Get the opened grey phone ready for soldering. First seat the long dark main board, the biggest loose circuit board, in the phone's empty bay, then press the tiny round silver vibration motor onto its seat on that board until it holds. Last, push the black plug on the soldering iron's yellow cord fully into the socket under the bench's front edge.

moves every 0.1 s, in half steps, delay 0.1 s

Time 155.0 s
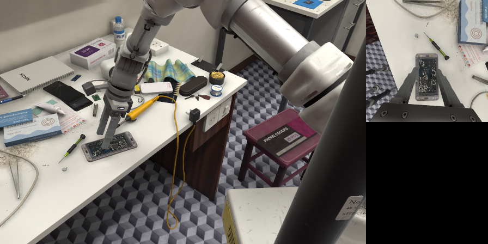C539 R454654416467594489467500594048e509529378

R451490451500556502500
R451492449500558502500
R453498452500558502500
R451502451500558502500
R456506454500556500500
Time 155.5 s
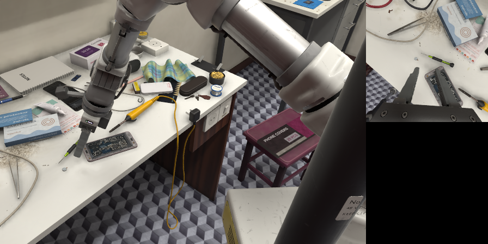C539 R441652403464593506517500599041e501525363

R458506457502552500500
R468504467502540500500
R478502479500528502500
R490502490
R495502495500504500500
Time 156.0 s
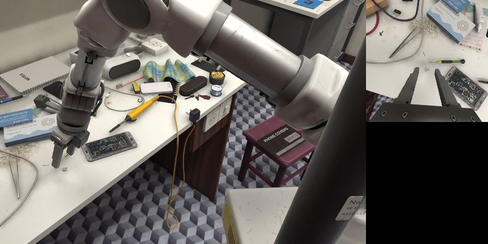C539 R434653396467593517546500589041e492527346

hold
hold
hold
R500512502500500500492
R497526504500500500483
R495538505
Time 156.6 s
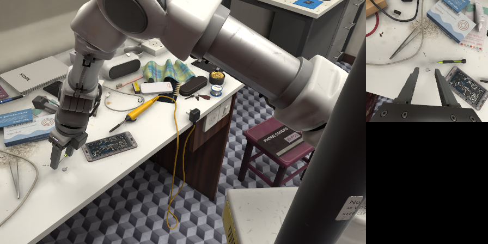C539 R434655396467593517546500589029e491530347

R493540505
R493532503
R498520502
hold
R502504500
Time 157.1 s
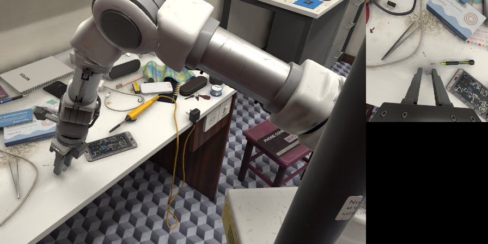C539 R433662396467593517546500589024e490535349

hold
hold
R502504500500500500485
hold
hold
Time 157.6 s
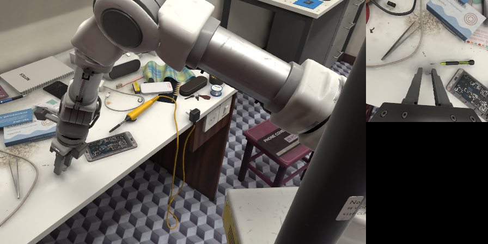C539 R433662397467593517546500589011e490534350

R500504498500500498497
hold
hold
hold
hold
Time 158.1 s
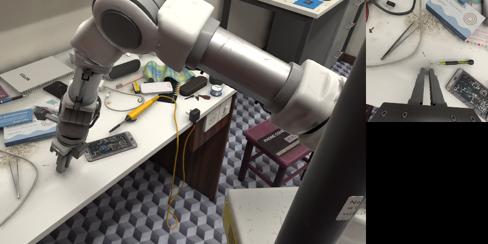C539 R433662397467593518546500589011e490535349

R500492498
R502478500
R507462514500502500500
R519458528500504500500
R535468550500508500500
R547484569500510500500
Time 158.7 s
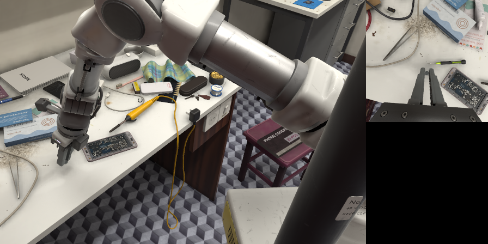C539 R436655400468593518548500588011e492529349

R554502576500510500500
R550512567500506500500
R537514550500504500500
R522514533
R509508514
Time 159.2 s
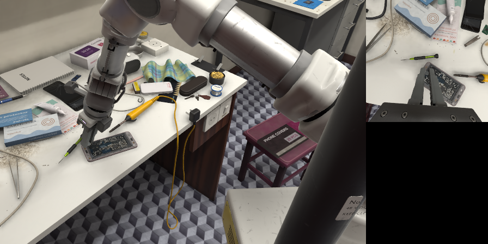C539 R447656416469593520553500585011e497530361

hold
R498500500
hold
hold
R500508500
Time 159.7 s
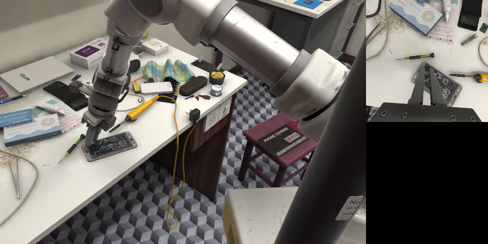C539 R447657418469593520553500585011e497530362

R500516500
R502518500
R500514500
hold
R500504500
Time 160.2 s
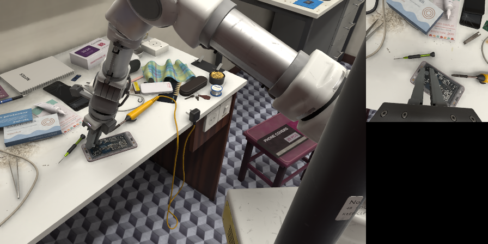C539 R447660418469593520553500585011e497532364

hold
hold
R500500498500500500507
hold
hold
hold
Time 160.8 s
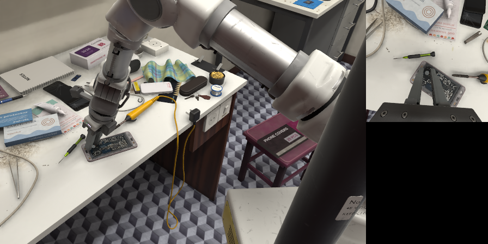C539 R448660418469593520553500585018e497532364

R500498500
R498492502
R498490502
R498494502
hold
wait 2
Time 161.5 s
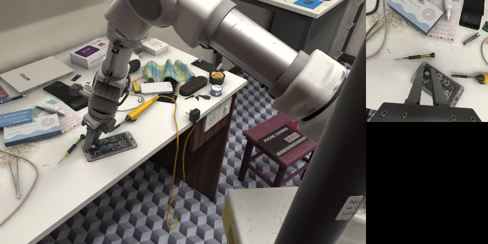C539 R447659418469593520553500585018e497532363

R500500500500500500482
hold
hold
hold
R500502500
R500504500
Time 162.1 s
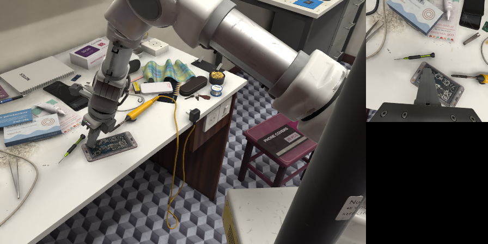C539 R447659418469593520553500585000e497532363

R500506500
R500506500
hold
R500504500
hold
hold
